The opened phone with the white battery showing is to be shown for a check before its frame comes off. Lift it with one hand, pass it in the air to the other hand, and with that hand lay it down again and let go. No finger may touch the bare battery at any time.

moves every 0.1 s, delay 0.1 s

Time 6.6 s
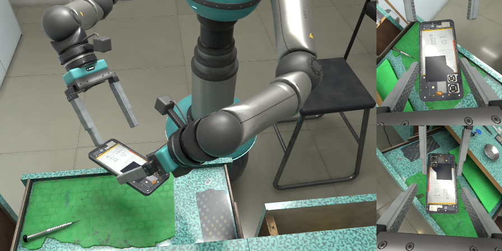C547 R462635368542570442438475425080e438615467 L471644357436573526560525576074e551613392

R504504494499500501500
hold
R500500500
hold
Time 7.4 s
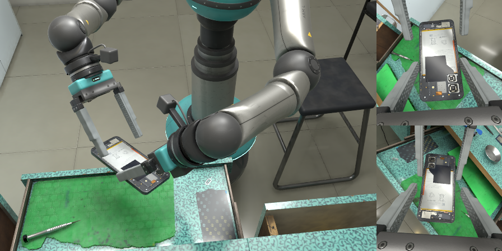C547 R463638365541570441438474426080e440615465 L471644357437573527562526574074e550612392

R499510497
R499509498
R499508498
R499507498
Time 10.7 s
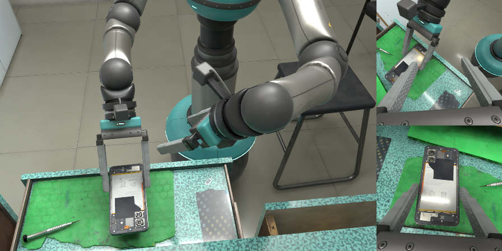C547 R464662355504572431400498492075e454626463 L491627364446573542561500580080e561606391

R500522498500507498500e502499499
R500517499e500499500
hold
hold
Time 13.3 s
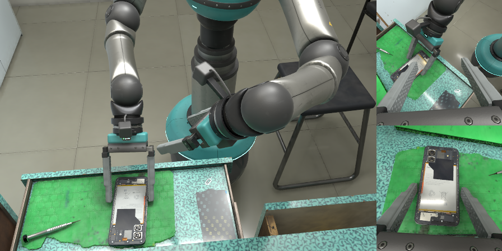C547 R464670354501572431400499498080e453624463 L491627364445573542561500579080e561605391

R499473512500498499500
R500466520500495499500
R501464527500491500500
R502467531500486500500
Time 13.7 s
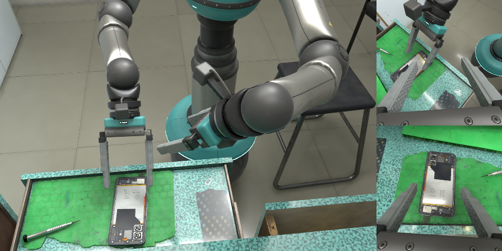C547 R464658361505572430400500493080e444624469 L491627364445573542561500579080e561605391

R501474531501486500500
R501480528501489500500
R502487519500493499500e490501512
R501495508
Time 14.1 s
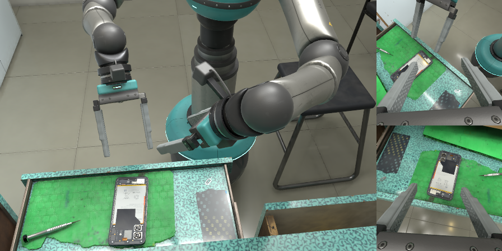C547 R464647373517572433403500476080e435623476 L491627364445573542561500579080e561605391

hold
hold
hold
hold
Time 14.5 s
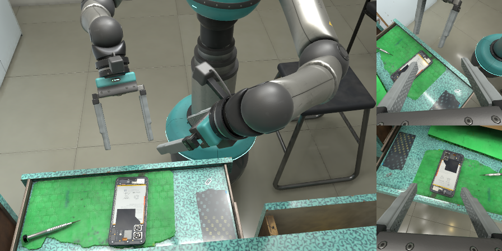C547 R464646374518572433403501475080e435623476 L491627364445573542561500579080e561605391

hold
hold
hold
hold
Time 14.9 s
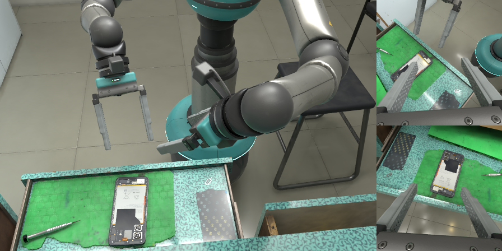C547 R464646374518572433403501475080e435623476 L491627364445573542561500579080e561605391

hold
hold
hold
hold
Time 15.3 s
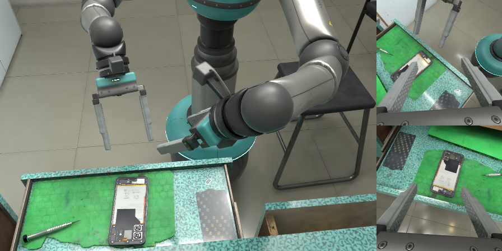C547 R464646374518572433403501475080e435623476 L491627364445573542561500579080e561605391

done
